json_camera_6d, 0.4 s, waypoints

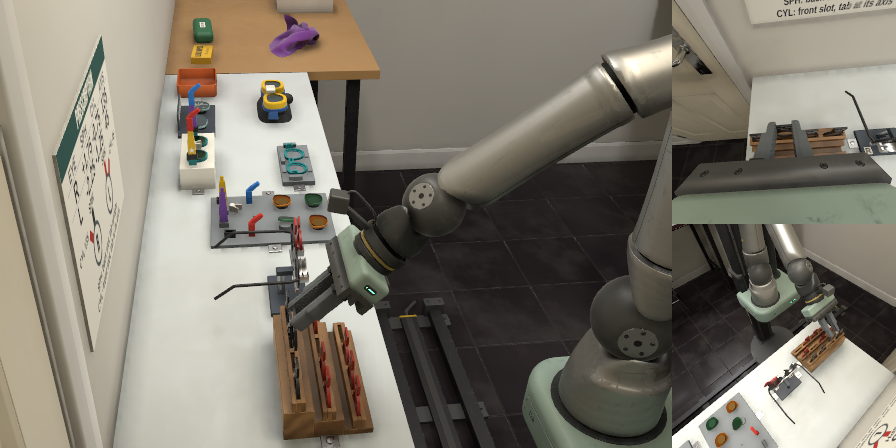R -46 115 954, -74 62 27, -14 -54 83, 21. Camera 766, 3 -84 -54
{"arm": {"position": [-0.046, 0.115, 0.954], "rotation": [-0.660, -0.575, -0.483, -0.143, -0.536, 0.832], "gripper": 0.021}}

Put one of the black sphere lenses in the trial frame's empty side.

{"arm": {"position": [-0.035, 0.062, 0.960], "rotation": [-0.661, -0.575, -0.482, -0.142, -0.536, 0.832], "gripper": 0.016}}
